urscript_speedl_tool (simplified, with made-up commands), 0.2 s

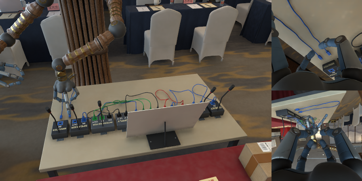R -751 740 1127, 90 43 8, 28 -70 66, 38, tips 0 -29 179, 29 0 179, 0 29 179, -29 0 179. L -462 904 1094, 0 100 0, 95 0 32, 24, tips 0 22 163, 146 0 157, 0 -22 163, -146 0 157. Base. Camera 965, 0 60 80, 100 0 0

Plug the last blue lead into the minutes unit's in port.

right: speedl(in_tool([0.000, 0.000, 0.000, 0.00, 0.00, 0.00]), a=5)
right: rq_move(206)
right: set_thumb([0.000, 0.000, 0.000])
right: set_index([0.000, 0.000, 0.000])
right: set_middle([0.000, 0.000, 0.000])
right: set_ring([0.000, 0.000, 0.000])
left: speedl(in_tool([-0.004, 0.006, 0.102, 0.00, 0.00, 0.00]), a=5)
left: rq_move(227)
left: set_thumb([0.000, -0.009, -0.001])
left: set_index([-0.005, 0.000, 0.005])
left: set_middle([0.000, 0.016, -0.007])
left: set_ring([0.006, 0.000, 0.004])
set_base([0.000, 0.000, 0.00])
